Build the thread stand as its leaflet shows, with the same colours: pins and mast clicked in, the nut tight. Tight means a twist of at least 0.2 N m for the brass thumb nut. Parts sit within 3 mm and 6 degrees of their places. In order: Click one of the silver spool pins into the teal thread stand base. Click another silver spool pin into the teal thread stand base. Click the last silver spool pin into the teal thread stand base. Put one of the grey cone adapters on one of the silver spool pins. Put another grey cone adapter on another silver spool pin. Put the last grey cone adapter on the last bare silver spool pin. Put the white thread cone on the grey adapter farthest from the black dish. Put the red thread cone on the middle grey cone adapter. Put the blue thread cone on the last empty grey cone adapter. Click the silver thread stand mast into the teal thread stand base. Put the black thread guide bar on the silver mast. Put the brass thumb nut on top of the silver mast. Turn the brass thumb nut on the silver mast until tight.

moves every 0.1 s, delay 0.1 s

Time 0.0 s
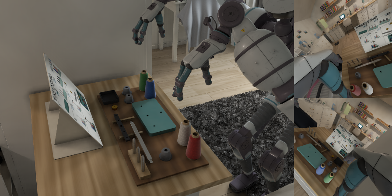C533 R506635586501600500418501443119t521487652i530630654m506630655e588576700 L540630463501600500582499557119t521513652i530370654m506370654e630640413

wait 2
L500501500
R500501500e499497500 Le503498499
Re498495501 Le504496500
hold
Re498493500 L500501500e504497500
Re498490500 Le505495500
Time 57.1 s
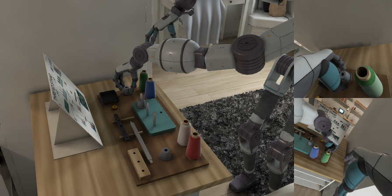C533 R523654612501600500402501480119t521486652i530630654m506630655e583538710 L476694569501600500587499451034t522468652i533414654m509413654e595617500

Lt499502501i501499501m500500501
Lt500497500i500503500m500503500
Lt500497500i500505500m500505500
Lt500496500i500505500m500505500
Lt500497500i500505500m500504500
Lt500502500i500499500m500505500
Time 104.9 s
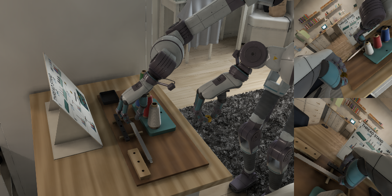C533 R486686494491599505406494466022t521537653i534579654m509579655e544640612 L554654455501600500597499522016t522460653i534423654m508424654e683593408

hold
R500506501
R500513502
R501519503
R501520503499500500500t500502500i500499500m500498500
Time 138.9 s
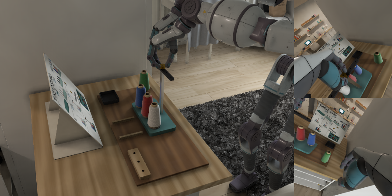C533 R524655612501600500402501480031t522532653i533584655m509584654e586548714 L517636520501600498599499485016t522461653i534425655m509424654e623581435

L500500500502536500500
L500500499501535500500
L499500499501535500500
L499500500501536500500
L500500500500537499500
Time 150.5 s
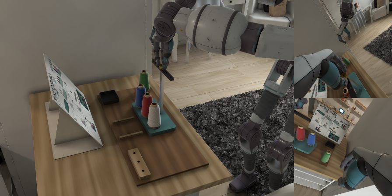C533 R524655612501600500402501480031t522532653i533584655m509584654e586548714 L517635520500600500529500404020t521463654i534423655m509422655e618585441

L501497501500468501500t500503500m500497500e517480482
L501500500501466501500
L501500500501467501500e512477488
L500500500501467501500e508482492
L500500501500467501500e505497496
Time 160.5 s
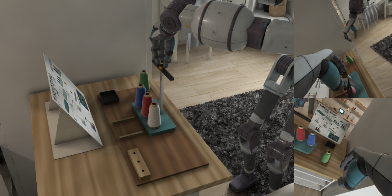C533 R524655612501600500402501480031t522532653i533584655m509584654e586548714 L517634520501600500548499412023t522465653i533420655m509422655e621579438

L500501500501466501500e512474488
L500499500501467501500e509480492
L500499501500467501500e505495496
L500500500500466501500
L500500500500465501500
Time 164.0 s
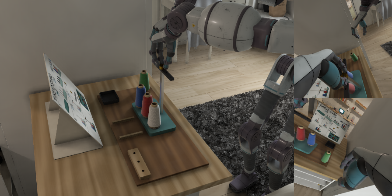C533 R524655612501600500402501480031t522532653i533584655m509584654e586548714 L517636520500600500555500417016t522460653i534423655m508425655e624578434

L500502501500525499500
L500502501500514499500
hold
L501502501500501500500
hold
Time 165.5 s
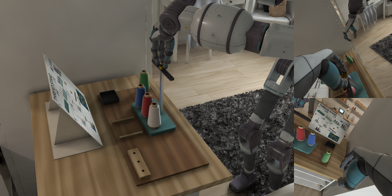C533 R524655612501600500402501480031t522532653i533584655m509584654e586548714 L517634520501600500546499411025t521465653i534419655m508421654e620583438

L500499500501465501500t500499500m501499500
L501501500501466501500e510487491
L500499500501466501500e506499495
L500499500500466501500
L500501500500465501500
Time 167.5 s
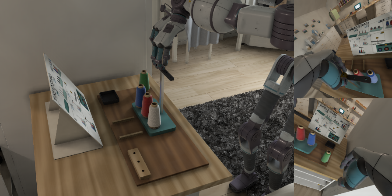C533 R524655612501600500402501480031t522532653i533584655m509584654e586548714 L517636521500600500559500581017t521460653i534423655m509423654e606575454

L500502499500534500500t500491498e522495473
L500501499500538500500t500492498
L500501499500539500500
L500502499501540500500e526501473
L500501499501540500500
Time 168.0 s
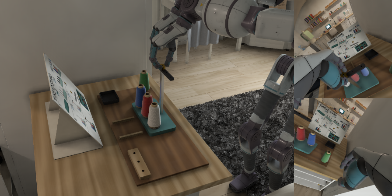C533 R524655612501600500402501480031t522532653i533584655m509584654e586548714 L517636520500600499595500531016t522460653i533423655m508424654e616573442

L500501499501540500500
L500501500501539500500e517503485
L500502500501538500500e512495490
L499501500501536500500
L499501500501534500500e503506498
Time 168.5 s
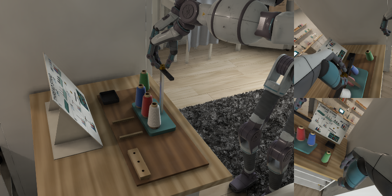C533 R524655612501600500402501480031t522532653i533584655m509584654e586548714 L517636520500600499592499462016t522459653i533423655m508423654e625571433

L499502500501533500500
L499501500501533500500
L500502500501535500500e490532510
L499502501500536499500
L499501501500531499500
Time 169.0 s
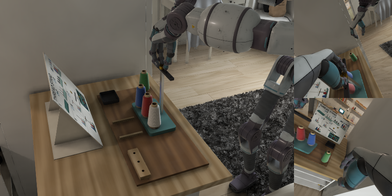C533 R524655612501600500402501480031t522532653i533584655m509584654e586548714 L517636520499600500553500415016t521460653i533423655m508423654e624579435

L500501501500523499500
L500501501500512499500
hold
L501501501500501500500
hold
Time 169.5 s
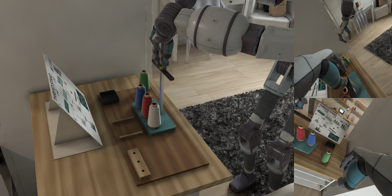C533 R524655612501600500402501480031t522532653i533584655m509584654e586548714 L517636520500600500528500404016t522460653i533423655m508424654e619585440

hold
L500501502500504500500t500494499i500503499m501502500
L500501502500507500500t500498500i500501500m500501500
L500501501500506499500t500500499i500499500m500499500
L501501501500501499500t500500499
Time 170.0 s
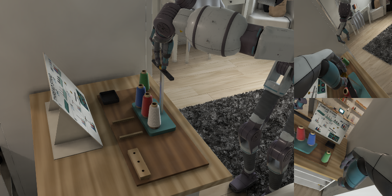C533 R524655612501600500402501480031t522532653i533584655m509584654e586548714 L517636520499600500522500402017t521461654i534423655m508424654e618586441

L501497501500492500500i500498500m500498500e505493494
L501492500500484500500t501500500m500498500
L500492500500475500500t501501500i500498500m500497500
L500497500500468500500i500498500m500499500
L501500500500466501500t500502500m500499500e516478483
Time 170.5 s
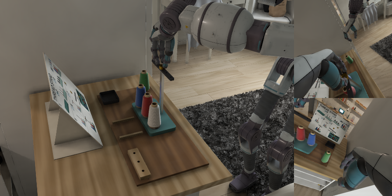C533 R524655612501600500402501480031t522532653i533584655m509584654e586548714 L517634521501600500547499412022t522463653i534420655m508420654e621582438

L501499500501466501500
L501500500501467501500m501499500e509484491
L500500500501467501500e505498495
L500500500500466501500
L499500500500465501500
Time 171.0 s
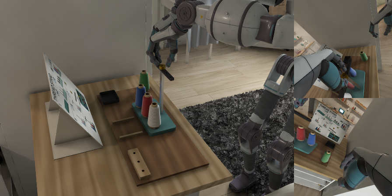C533 R524655612501600500402501480031t522532653i533584655m509584654e586548714 L518634520501600501590500456024t521464653i534419655m509419654e626574432

L499499500499465501500
L500500500499465500500
L500500501499465500500
L499500501499465500500e480497519
L499500500499464500500
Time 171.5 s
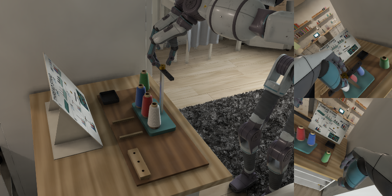C533 R524655612501600500402501480031t522532653i533584655m509584654e586548714 L518634520500600501598500518024t522464653i534419655m509419654e621574436

L499499500499464500500e476497525
L500501501499465500500
L500501500498465499500i500501500e475491530
L500504500498469499500t500497500i500505500m500504500
L499507501498476499500t500496500i500505500
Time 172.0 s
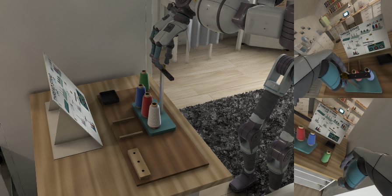C533 R524655612501600500402501480031t522532653i533584655m509584654e586548714 L517634520499600501568499573024t522464653i534420655m509419654e610573448

L500509500499486499500i500505500m500504501e489505514
L500503499t500497501i500501500m500500501
L501501499499505500500t500498499i499502499m500501499
L501501500499515500500t501494498i499503499m500502498
L500501500500525499500t501492497i499505498m499504498
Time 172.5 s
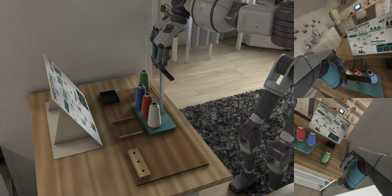C533 R524655612501600500402501480031t522532653i533584655m509584654e586548714 L517636520499600500559500581018t522462653i534423655m509423654e606573454

L500501499500534499500t500492498e521494474
L501500499500538500500
L501500499501539501500e527498471
L500500500501540501500
L501500500501540500500
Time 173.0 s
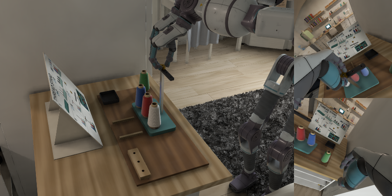C533 R524655612501600500402501480031t522532653i533584655m509584654e586548714 L517637520500600499595500531017t522461653i534424654m508423654e616571442

L501500499501540500500e521502480
L500500499501539500500
L500500500501537501500e512496489
L500500500501535500500
L500500500501533500500
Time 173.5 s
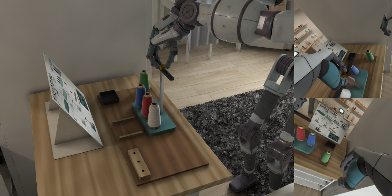C533 R524655612501600500402501480031t522532653i533584655m509584654e586548714 L517637520500600498592500462017t521460653i534424654m508423654e625570433

L500500500502532500500
L500500500501533500500
L499500500500535499500
L499500500500536499500
L500500501500531500500
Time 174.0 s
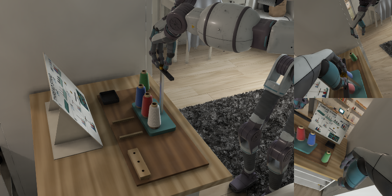C533 R524655612501600500402501480031t522532653i533584655m509584654e586548714 L517637520500600500553500415017t521461653i534424654m508423654e623578435

L500500501500523500500
L500500501500513499500
hold
hold
hold
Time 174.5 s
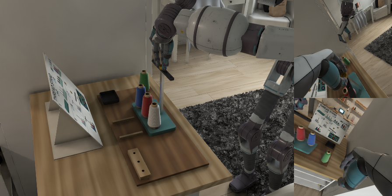C533 R524655612501600500402501480031t522532653i533584655m509584654e586548714 L517637520500600501527501404017t521461653i534424654m508424654e618585440

L501500500499504500500t500496499i500502500m500501500
L501500501499507500500t501500500i500500501m500501500
L500500501500505500500t500501500i500499500m500499500
L500499500500500500500
L501495500500492500500t500500499i500498500m500498500
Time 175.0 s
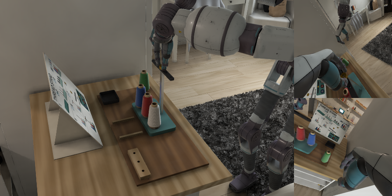C533 R524655612501600500402501480031t522532653i533584655m509584654e586548714 L517637520500600501521501402019t521463653i534424655m508423654e617585442

L501491500499483500500t500501500i500498500m500498500
L500493499500474500500e515483484
L500497500500469500500i500498500e517479482
L501500500501466501500i500498500m501499500
L501500501501466501500m501499500
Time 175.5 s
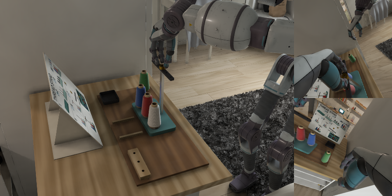C533 R524655612501600500402501480031t522532653i533584655m509584654e586548714 L517634520501600500558499418023t521464653i534421655m508421654e622579436

L500499500500467501500i500499500e509483492
L500500500500467501500m500499500e505496496
L500501500500466501500
L500500500500465501500
L499499500500465501500
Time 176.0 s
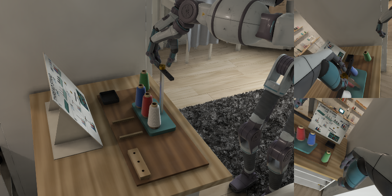C533 R524655612501600500402501480031t522532653i533584655m509584654e586548714 L517634520501600500594500467024t521464653i534420655m509419654e626573432

L500500500500464500500
L500500500499464500500e483496516
L499500501499465500500
L499500501499465500500e478496522
L500502501499464500500
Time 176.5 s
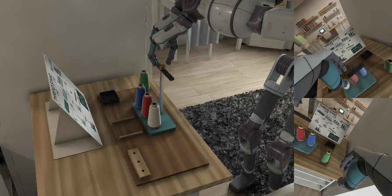C533 R524655612501600500402501480031t522532653i533584655m509584654e586548714 L517634520500600502595499531025t521464653i534420655m509419654e619572438

L499500500498464500500e475497528
L499501500498465499500t500499500i500501500e475491530
L499504500498470499500t500496500i500504500m500504500
L500508501499476500500t500495500i500505500e482503522
L500508500499485500500i500505500m500504500
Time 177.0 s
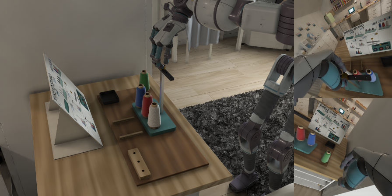C533 R524655612501600500402501480031t522532653i533584655m509584654e586548714 L517635520500600501562499579020t521462653i534422655m509421654e608571451

L500503499t500500499i500501500m500499500
L500501500499506499500t501496499m500501500
L500502500499515499500t501492498i499502499m500502499
L500501499499525500500t501492498i499504498m500503499e516495480
L501501499500534500500t500491498i499505499m500504499
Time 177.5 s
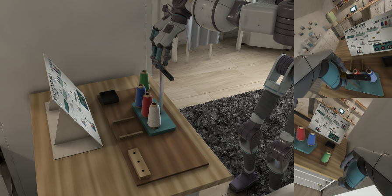C533 R524655612501600500402501480031t522532653i533584655m509584654e586548714 L517636521500600500566500575017t522460653i534423655m509423654e607571453

L501501499500538500500i499505499e526496470
L500501499501539500500
L500501499501540500500e526501473
L500501500501540500500
L501501500501539501500e521502480
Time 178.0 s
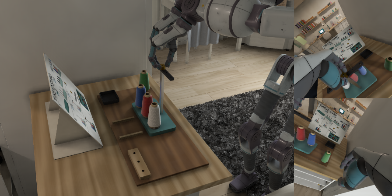C533 R524655612501600500402501480031t522532653i533584655m509584654e586548714 L517636520501600499599500516016t521460653i534423655m509423654e618569439

L500501500501539500500
L500501500501537500500e512498489
L500501500502535500500e507498494
L500501500502533500500
L500501500501533500500
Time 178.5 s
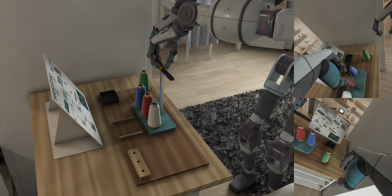C533 R524655612501600500402501480031t522532653i533584655m509584654e586548714 L517636520500600499587500451016t520460653i534424655m509423654e625568433

L500501500500533500500
L500501500500535499500e490533510
L500501500500536499500
L500501501501531499500
L500501501500523499500t503492498m500504498
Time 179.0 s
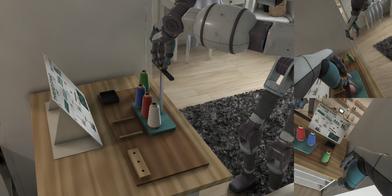C533 R524655612501600500402501480031t522532653i533584655m509584654e586548714 L517636520499600500542500409016t520460653i533424655m509423654e622581436

L500501501500513499500
hold
L501501501
hold
Lt501494498i500503499m500502499
L501501501499504500500t500498500i500501500m500501500
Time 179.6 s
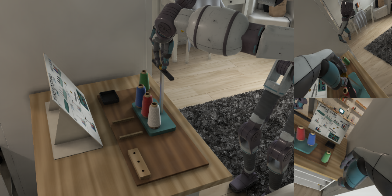C533 R524655612501600500402501480031t522532653i533584655m509584654e586548714 L517636520500600501527501404016t522461653i533424655m509423654e618585440

L501501501499507500500t500501500i500499500m500499500
L501501501500505500500
L501500500500500499500t501500500i500499500m500499500e500497500
L500496500500492499500t501500500i500498500m500499500e504491495
L500492500500483500500t501501500i500497500m500497500
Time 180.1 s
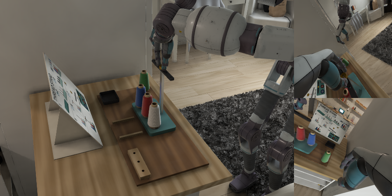C533 R524655612501600500402501480031t522532653i533584655m509584654e586548714 L517636520500600501521501402020t521463653i534423655m509422654e617585441

L501494499500474500500m500498500
L501497500500468500500i500498500
L500499500500466501500t500501500e515475484
L500499501500466501500i500499500
L501500500501467501500e509482492
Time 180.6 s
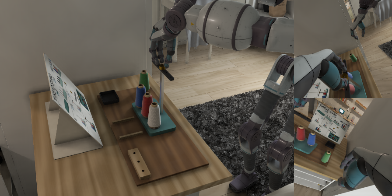C533 R524655612501600500402501480031t522532653i533584655m509584654e586548714 L517634520501600500563499422024t522464653i534420655m509420654e624576435

L501500501501467501500e506497495
L500500500500466501500
L499500500500465501500m500499501
L499498500500464501500
L500500500499464501500
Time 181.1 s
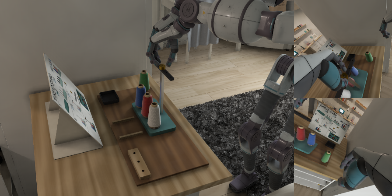C533 R524655612501600500402501480031t522532653i533584655m509584654e586548714 L517634520501600501596500473025t522465653i534419655m509420654e625571433

L499500501499464501500
L499500501499465500500e480496520
L499500500499465500500
L499499500499464500500e476495525
L500501501499464500500
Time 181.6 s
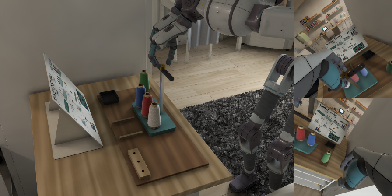C533 R524655612501600500402501480031t522532653i533584655m509584654e586548714 L517634520500600501593500536025t522465653i534419655m509419655e617570441

L499500501498465500500t500499500i500501500m500502500e474491530
L499503501498469500500t500495500i500505500m500505500
L500507501499476500500i500505500m500506500e483500523
L500508500499485499500t500495500i500505500
Lt500497499i500501499m500502499
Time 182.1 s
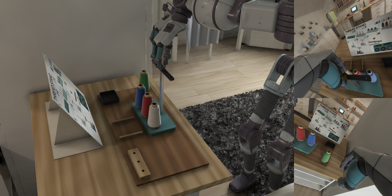C533 R524655612501600500402501480031t522532653i533584655m509584654e586548714 L517636521499600501559500581018t522461653i534423655m509423655e607570453

L501503500499505499500t501493498i499502499m500503498
L500503500499515500500
L500502499500526500500t501492498i499505499m500504498
L500502499500534500500m500504499e522496472
L500502499500538500500
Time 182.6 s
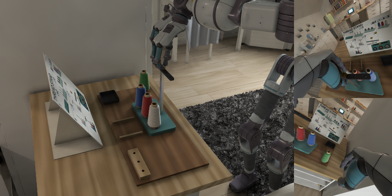C533 R524655612501600500402501480031t522532653i533584655m509584654e586548714 L517636521500600500570500571016t522460653i533423655m509424654e609569450

L500502500500539500500e526499471
L500502500501540500500
L501502500501540500500e525502475
L501502500502539501500
L500502500502539501500
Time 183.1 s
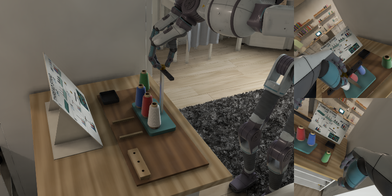C533 R524655612501600500402501480031t522532653i533584655m509584654e586548714 L517636520501600499600499509016t521460653i534424655m509424655e620568437

L500502500501537500500e512497490
L500502501501535500500
L500502501501533500500e503505498
L500503500501533500500
L500502500500533500500e495533504
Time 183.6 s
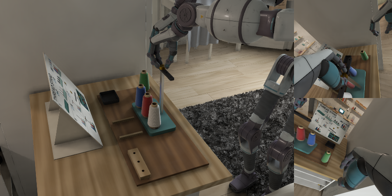C533 R524655612501600500402501480031t522532653i533584655m509584654e586548714 L517636520500600499584500446015t521460653i534424655m509424655e626568433

L500502501500535499500e491550510
L500503500500536499500
L500502501501532499500
L500502501500524499500
L501502501500513499500
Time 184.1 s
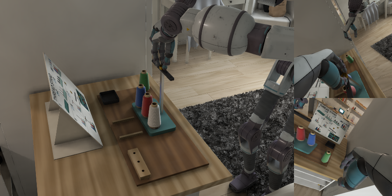C533 R524655612501600500402501480031t522532653i533584655m509584654e586548714 L517636520499600500538501407015t521460653i534424655m509424655e621585438

hold
Lt502494499i500502499m500502499
hold
L501502501499501499500t501496499
L501502501499504500500t500499500i500501500m500501500
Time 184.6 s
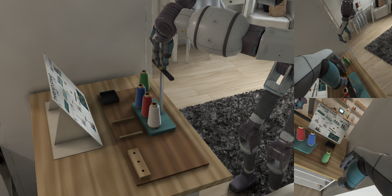C533 R524655612501600500402501480031t522532653i533584655m509584654e586548714 L517636520499600501527501404016t521460653i534424654m509424655e619587440

L501502501500507500500t500501500i499500500m500501500
Li500499500m500499500
L501502500500501499500
L501498500500493499500t500501500i500498500m500498500
L501494500500484500500t500503499i500497500m500496500
